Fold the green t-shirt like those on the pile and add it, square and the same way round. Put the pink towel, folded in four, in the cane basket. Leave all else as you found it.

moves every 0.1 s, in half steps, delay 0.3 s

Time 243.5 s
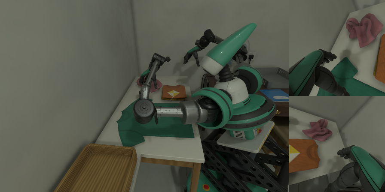C529 R584583512500600500436500577096t515488623i521606624m504606625r487607622l472604602e672571522 L503602473501600500565500424096t515512623i521394624m504394625r487393622l472396602e494593382

hold
B496499505
B487496517
R502498498 L502498498 B474491535
B463485551
B454481563
B449479570
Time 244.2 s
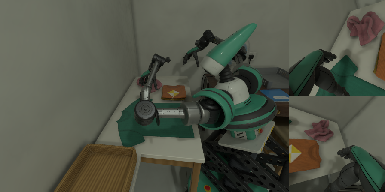C529 R582583510500600500434500575096t515488623i521606624m504606625r487607622l472604602e671571522 L503603468501600500567499426096t515512623i521394624m504394625r487393622l472396602e496593379

B447479572
B450480569
B457483560
B467487547
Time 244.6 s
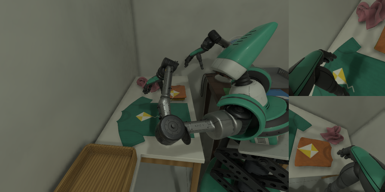C529 R582583490500600500421500562096t515488623i521606624m504606625r487607622l472604602e667571519 L512602435501600500579500439096t515512623i521394624m504394625r487393622l472396602e517593349

B478492531
hold
hold
hold
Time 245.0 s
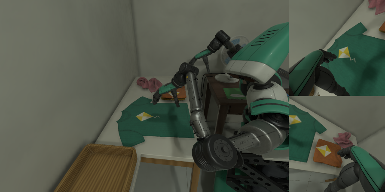C529 R585582474499600500413499549096t515488623i521606624m504606625r487607622l472604602e663571515 L524601408500600501588500452096t515512623i521394624m504394625r487393622l472396602e545593322

hold
hold
hold
hold
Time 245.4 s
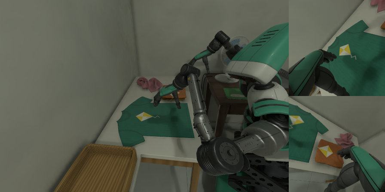C529 R584583473500600500412500548096t515488623i521606624m504606625r487607622l472604602e662571515 L524602407501600500588500453096t515512623i521394624m504394625r487393622l472396602e549593319

hold
hold
hold
hold
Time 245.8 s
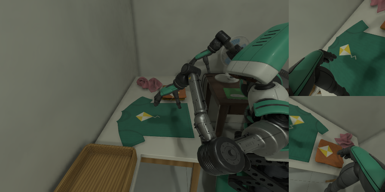C529 R585583473500600500412500548096t515488623i521606624m504606625r487607622l472604602e663571514 L524602406500600500588500453096t515512623i521394624m504394625r487393622l472396602e549593319

B500500505
B500500519
B500499538
B500499555
B499499564
B499499565
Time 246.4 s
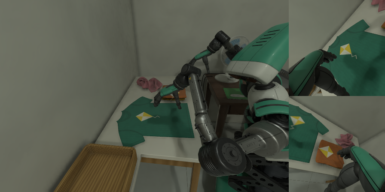C529 R583583472499600500411500546096t515488623i521606624m504606625r487607622l472604602e660571514 L524602404500600500589500455096t515512623i521394624m504394625r487393622l472396602e550593317

B499499558
B500499546
B500499528
hold
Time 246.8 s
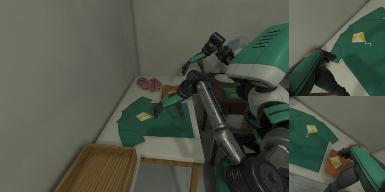C529 R570583456500600500405500531096t515488623i521606624m504606625r487607622l472604602e639571512 L523602380501600501596500471096t515512623i521394624m504394625r487393622l472396602e563593299

hold
hold
hold
hold
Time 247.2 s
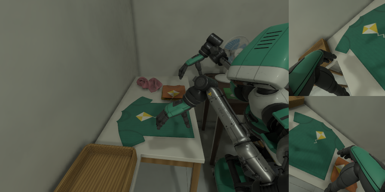C529 R564583447500600500402500522096t515488623i521606624m504606625r487607622l472604602e628571509 L524602367500600501598500479096t515512623i521394624m504394625r487393622l472396602e572593290

R498514504500496500500t500501500r500497500l500498501 L513506509500502500500t500499500r500503500l500502501
R497530510500490500500t500508502i500496501m500498500r500494500l500496502 L526514519500506500500t500492502i500504501m500502500r500506500l500504502
R496550519500484500500t500502501i500498501r500498500l500499501 L540524532500508500500t500498501i500502501r500502500l500501501
R496560521500482500500t500505501i500494501m500493500r500495500l500497502 L549530537500510500500t500495501i500506501m500508500r500505500l500503502
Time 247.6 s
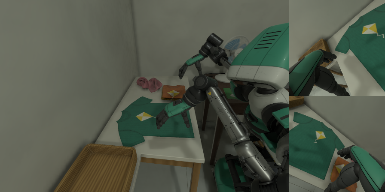C529 R564583448500600500402500522096t515488623i521606624m504606625r487607622l472604602e628571509 L524602367500600501598500479096t515512623i521394624m504394625r487393622l472396602e572593290

R495568523500480500500t500505500i500490500m500488500r500491500l500494503 L553536540500510500500t500495500i500510500m500512500r500509500l500506503
R494570521500480500500t500508500i500487500m500488500r500488500 L553538540500512500500t500492500i500513500m500512500r500512500
R494568521500480500500t500511500i500489500m500488500r500489500l501492504 L551538538500512500500t500489500i500511500m500512500r500511500l501508504
R496566519500482500500t500508501i500498501m500498500r500495500 L546538533500510500500t500492501i500502501m500502500r500505500
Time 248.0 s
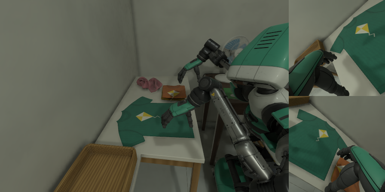C529 R563592451500600500401500513096t515492624i521602625m504604625r488602622l472602604e632577513 L531606373500600501597500474096t515508624i521398625m504397625r488397622l472398604e571594290

R496564515500484500500t501522500i500490501m500494500r500495500l500493502 L540536530500508500500t500478500i500510501m500506500r500506500l500508502
R497562512500486500500t500503500i500497500l500499500 L535534526500508500500t500497500i500503500l499500500
R497558510500486500500t500500499i500494499m500495500r500495500l500497500 L531536521500508498500t500500499i500506499m500505500r500505500l499502500
R499556510500488500500t499498499i500500499m500495500r500495500l499499499 L526536517500508498500t500502499i500500499m500505500r500505500l500501499e498506502
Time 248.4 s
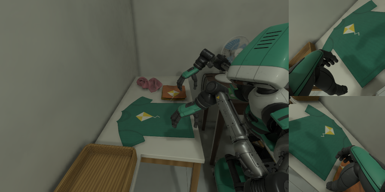C529 R562606455500600500400500499071t515504625i521589626m504590625r488589622l473592608e638586517 L541614381500600500594500467070t515496625i521411626m504411625r488411622l473408608e569597292

R499554508498490500500i500497500m500495500l499499499 L522536516500508500500i500503500m500505500l500502500
R499550506498492500500t500508500i500497500m500498500r500497500l499499499 L520534514500506500500t500490500i500504500m500503500r500503500l500502499
R500544504500494500500t500501500i500498500m500498500r500498500l499505498 L516530512500506500500t500499500i500502500m500502500l499495498
R500536502500496502500t501508500i500496500m500497500l499501498 L513526509t500493500i500504500m500503500l499499498
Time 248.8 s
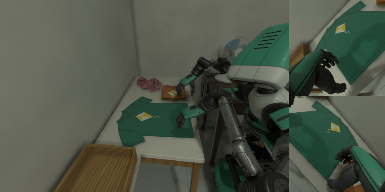C529 R561618457500600501401500489060t515509624i521583626m504585625r488584622l474584611e643592518 L547622385500600500592500462060t515491625i521417626m504415625r488416622l473415610e568599294

R500528500500496502500t500499500i500499500m500498500l499501499 L508520503500504500500t500502500i500500499m500501500
R500520500l500496499 L504516502i500500499l500501499
R500510502i500501500l500501499 Li500499500l499500499
hold
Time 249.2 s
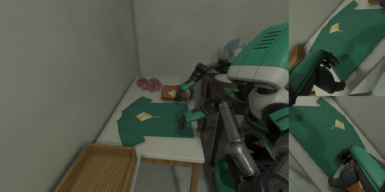C529 R561627458500600500401500485052t515514624i521580626m504581625r488581622l473584611e647595519 L551628388500600500591500458051t515485624i521420626m504419625r488419622l473416611e568601295

hold
Ll500499500
hold
R500504500 L502506500
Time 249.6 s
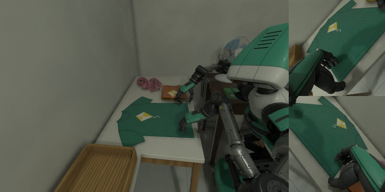C529 R561630458500600500401500484051t515514624i521580626m504580625r488581622l473582609e648596519 L551630388500600500590500457052t515486624i521420625m504419625r488419622l472418609e568602294

R500518500 L502518500
R502526500 L500526500
R502522500 L500524500
R500516498 L500516500
R500510498 L500510500
